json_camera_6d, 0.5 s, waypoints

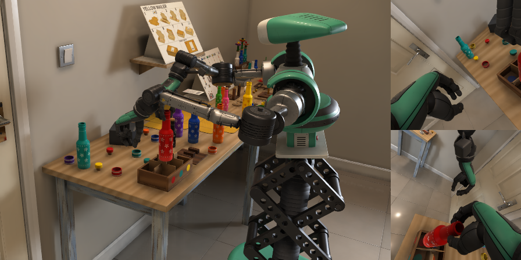R -106 -52 1582, -5 93 36, -69 23 -69, 23, tips 15 27 124, 24 66 125, 7 65 125, -10 42 56, -22 42 51. L -214 42 1456, -5 93 37, 84 24 -49, 13, tips 15 -33 124, 24 -61 125, 6 -61 125, -10 -40 66, -21 -40 59. Base. Camera 822, 5 -93 -36
{"right": {"position": [-0.106, -0.052, 1.582], "rotation": [0.722, 0.287, -0.630, -0.690, 0.228, -0.687], "gripper": 0.023, "thumb": [0.015, 0.027, 0.124], "index": [0.024, 0.066, 0.125], "middle": [0.007, 0.065, 0.125], "ring": [-0.010, 0.042, 0.056], "little": [-0.022, 0.042, 0.051]}, "left": {"position": [-0.214, 0.042, 1.456], "rotation": [0.545, -0.281, 0.790, 0.837, 0.243, -0.490], "gripper": 0.013, "thumb": [0.015, -0.033, 0.124], "index": [0.024, -0.061, 0.125], "middle": [0.006, -0.061, 0.125], "ring": [-0.010, -0.040, 0.066], "little": [-0.021, -0.040, 0.059]}, "base": [0.000, 0.000, 0.000]}

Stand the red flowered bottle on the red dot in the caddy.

{"right": {"position": [-0.110, 0.008, 1.606], "rotation": [0.721, 0.288, -0.630, -0.690, 0.221, -0.689], "gripper": 0.009, "thumb": [0.016, 0.049, 0.117], "index": [0.023, 0.055, 0.122], "middle": [0.005, 0.053, 0.120], "ring": [-0.011, 0.043, 0.056], "little": [-0.021, 0.041, 0.051]}, "left": {"position": [-0.214, 0.042, 1.456], "rotation": [0.545, -0.280, 0.791, 0.837, 0.244, -0.490], "gripper": 0.013, "thumb": [0.015, -0.033, 0.124], "index": [0.024, -0.061, 0.125], "middle": [0.006, -0.061, 0.125], "ring": [-0.010, -0.040, 0.066], "little": [-0.021, -0.040, 0.059]}, "base": [0.000, 0.000, 0.000]}
